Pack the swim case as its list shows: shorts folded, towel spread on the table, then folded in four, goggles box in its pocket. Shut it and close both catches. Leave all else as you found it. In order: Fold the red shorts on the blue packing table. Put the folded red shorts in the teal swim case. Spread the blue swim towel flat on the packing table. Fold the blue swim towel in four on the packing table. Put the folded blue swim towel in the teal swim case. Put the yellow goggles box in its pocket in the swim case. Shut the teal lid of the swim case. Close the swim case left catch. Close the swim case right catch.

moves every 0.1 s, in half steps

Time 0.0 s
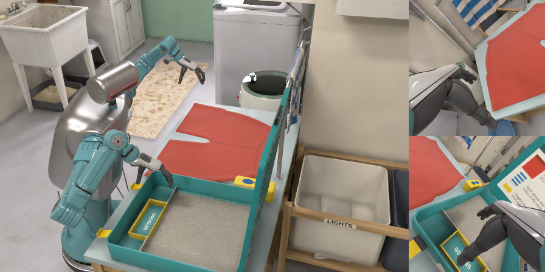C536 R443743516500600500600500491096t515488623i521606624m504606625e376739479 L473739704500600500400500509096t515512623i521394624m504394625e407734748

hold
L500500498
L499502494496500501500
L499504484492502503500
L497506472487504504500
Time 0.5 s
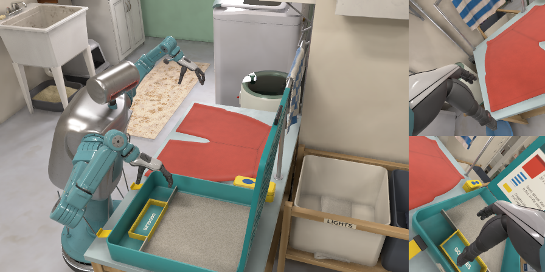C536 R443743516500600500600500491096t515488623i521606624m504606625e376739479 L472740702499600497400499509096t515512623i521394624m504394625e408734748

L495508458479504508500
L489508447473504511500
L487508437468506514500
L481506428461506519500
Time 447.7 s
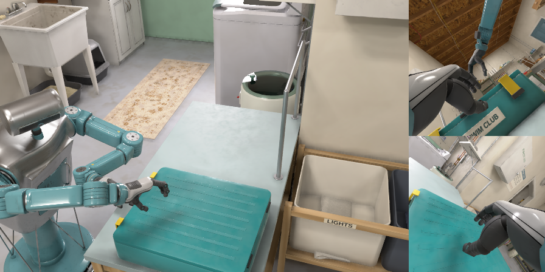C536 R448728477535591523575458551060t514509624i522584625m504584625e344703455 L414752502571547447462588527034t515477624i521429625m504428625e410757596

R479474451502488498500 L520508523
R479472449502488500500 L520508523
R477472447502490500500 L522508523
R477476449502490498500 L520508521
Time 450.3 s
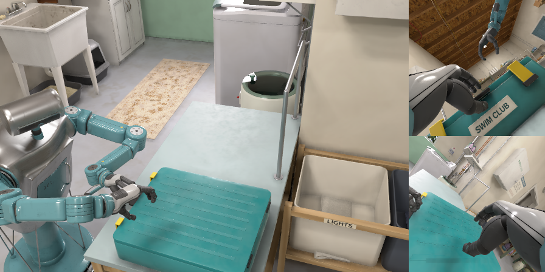C536 R441720462534590529568455558060t514509624i521584625m504584625e346707454 L424754507572547448462588527034t515477624i521429625m504428625e412757605

L511498496
L510498496
L508500497
L506500499
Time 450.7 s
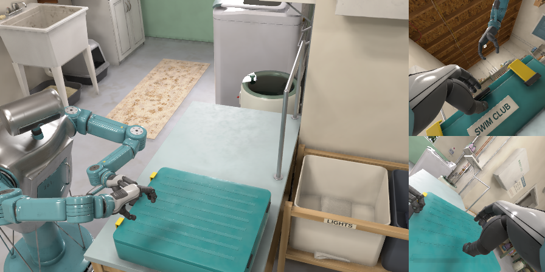C536 R441720462534590529568455558060t514509624i521584625m504584625e346707454 L426754506572547448462588527034t515477624i521429625m504428625e412756605

L504498499
hold
L500498500
L500498500502502500500
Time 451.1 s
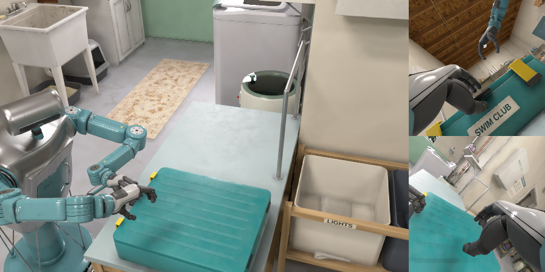C536 R441720462534590529568455558060t514509624i521584625m504584625e346707454 L426753506572547448462588527034t515477624i521429625m504428625e412756605

L500496500
L500496500
L500496500
L500494500
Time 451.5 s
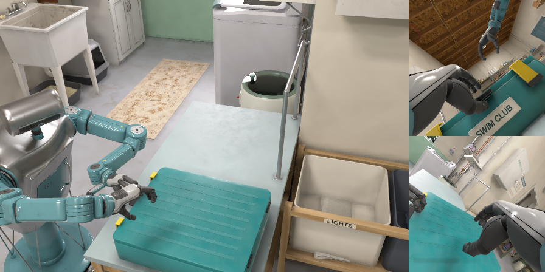C536 R441720462534590529568455558060t514509624i521584625m504584625e346707454 L426752506571547448462588528034t515477624i521429625m504428625e413756606

L500494500
L500494500
L500494500
L500492500
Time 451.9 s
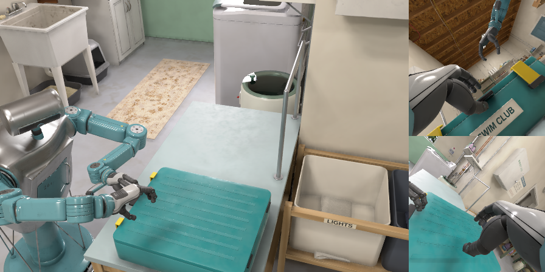C536 R441720462534590529568455558060t514509624i521584625m504584625e346707454 L426751506571547448462588528036t515479625i521429625m504428625e413755606

L500490500
L500490500
L500490500t500497500
L500490500
